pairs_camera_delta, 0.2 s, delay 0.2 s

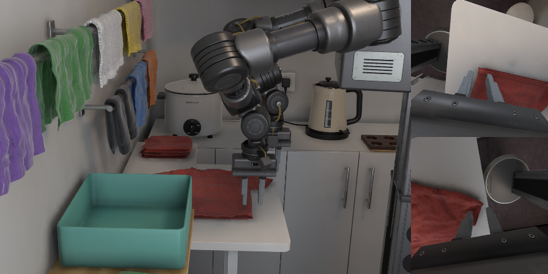R 194 92 1689, -2 96 29, 100 2 0, 30. L 122 163 1457, -2 95 30, -100 -2 0, 30. Base. Camera 645, 1 -95 -30

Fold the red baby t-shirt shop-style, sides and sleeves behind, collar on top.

R: position x=+5 y=-5 z=+17 rotation rx=-0.1 ry=+3.0 rz=+1.0 | L: position x=-9 y=-6 z=+20 rotation rx=+0.0 ry=+3.1 rz=+0.9 | base forward=+0 left=+0 turn_left=+3.7
